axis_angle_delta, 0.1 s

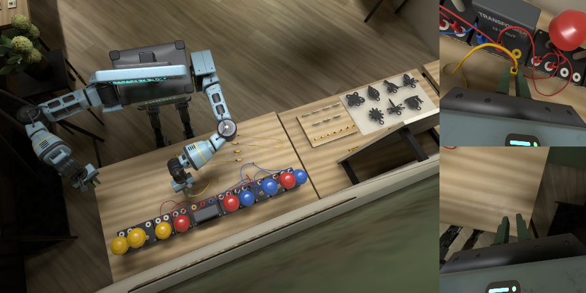R 475 -395 1003, 17 9 -98, 49 -87 0, 16. L 616 34 899, 53 14 -84, 26 -97 0, 13. Base. Camera 848 85 2208, -33 13 -94, 24 97 5

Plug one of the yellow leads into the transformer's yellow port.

right position: 0.0 0.0 0.0
left position: 3.6 0.4 -1.1; rotation: 0.11 -0.79 -0.61 9.9; gripper: 0.0
base: 0.0 0.0 0.0
